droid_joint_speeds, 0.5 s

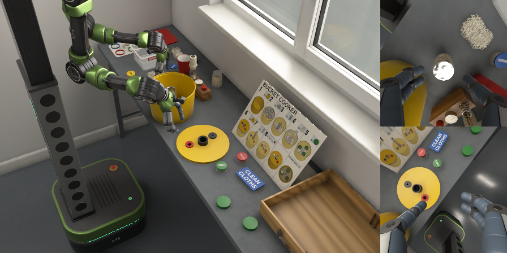R joints 62 -18 121 44 -93 75, 312 -469 1043, 25 -27 -93, -75 -66 -1, 66, tips 0 -42 146, 12 41 147, -12 41 147. L joints -31 7 77 -39 -72 -101, 494 52 912, 0 0 -100, 78 63 0, 74, tips 0 46 145, 12 -45 147, -12 -45 147. Torso joints 837. Base. Camera -222 -1565 2152, 35 65 -68, 88 -48 -1

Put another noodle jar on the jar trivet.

[0.00, 0.00, 0.00, 0.00, 0.00, 0.00, 0.48, 0.000, 0.000, 0.000, 0.000, 0.000, 0.000, 0.000, 0.000, 0.000, 0.00, 0.08, -0.37, -0.07, 0.22, 0.20, 0.41, 0.000, 0.000, 0.000, 0.000, 0.000, 0.000, 0.000, 0.000, 0.000, 0.000, 0.000, 0.000, 0.000]
